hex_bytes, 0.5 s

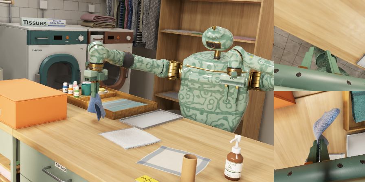R -170 402 1606, 0 100 -1, 66 0 75, 5. L 467 372 1572, 1 100 -1, -88 1 47, 30. Base. Camera 545, 2 22 97, 100 -8 0

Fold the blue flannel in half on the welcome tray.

800800800800800800F50800800800800800800B92800800800
